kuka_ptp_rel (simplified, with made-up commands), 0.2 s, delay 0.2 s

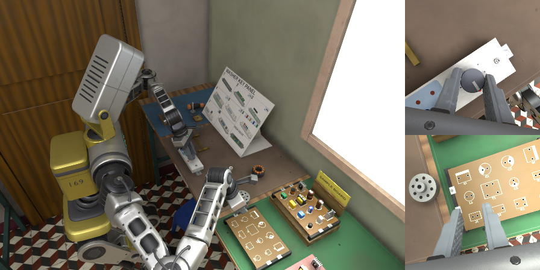R joints 70 76 -60 125 -106 84 47, 428 -311 133, 43 0 -90, 0 -100 0, 25. L joints 93 40 -100 127 -110 68 50, 386 67 58, 28 -24 -93, -65 -76 0, 28. Torso joints 330. Base. Camera 88 -790 932, 29 71 -64, 93 -38 0

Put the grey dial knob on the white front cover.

L: PTP_REL {A1 -0.37, A2 -0.04, A3 -0.21, A4 -0.07, A5 -0.52, A6 -0.18, A7 0.10}
L: GRIP(25.6)
